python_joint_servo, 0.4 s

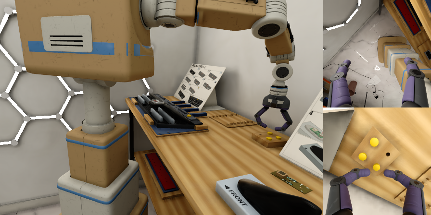R joints 81 81 -113 65 -60 12 6, 245 -664 45, 0 0 -100, 32 95 0, 28, tips 0 -23 130, 0 22 131. L joints 112 40 -115 142 -70 2 -81, 255 256 171, 0 0 -100, 0 -100 0, 126, tips 0 75 146, 0 -74 147. Torso joints 612. Base. Camera -586 -478 328, 91 32 -27, 34 -94 3
right.servo_j([1.409, 1.414, -1.969, 1.131, -1.042, 0.204, 0.107])
right.gripper.move(0.028)
right.move_thumb(0.000, -0.023, 0.130)
right.move_index(0.000, 0.022, 0.131)
left.servo_j([1.958, 0.693, -2.013, 2.479, -1.226, 0.033, -1.415])
left.gripper.move(0.126)
left.move_thumb(0.000, 0.075, 0.146)
left.move_index(0.000, -0.074, 0.147)
torso.move(0.612)
base.move(0.000, 0.000, 0.000)

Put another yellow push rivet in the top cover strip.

right.servo_j([1.376, 1.365, -2.070, 1.101, -0.914, 0.255, 0.162])
left.servo_j([1.953, 0.692, -2.015, 2.478, -1.225, 0.027, -1.415])
torso.move(0.613)
